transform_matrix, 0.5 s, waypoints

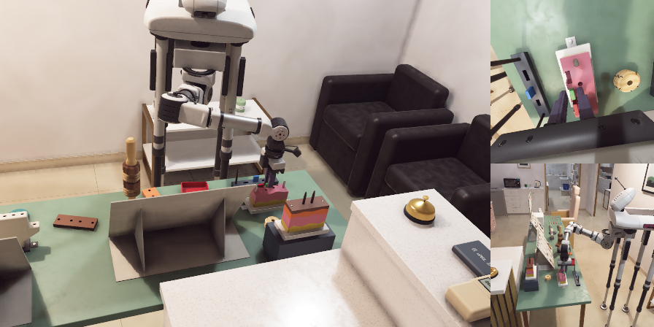R 609 269 93, 0 0 -100, 97 26 0, 19. Base. Camera 1952 -63 1061, -82 14 -55, 9 99 12
matrix: -0.262 0.965 0.002 0.609 0.965 0.262 0.001 0.269 0.000 0.002 -1.000 0.093; gripper: 0.019
base: 0.000 0.000 0.000

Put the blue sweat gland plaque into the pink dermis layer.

matrix: -0.262 0.965 0.002 0.586 0.965 0.262 0.001 0.262 0.000 0.002 -1.000 0.114; gripper: 0.022
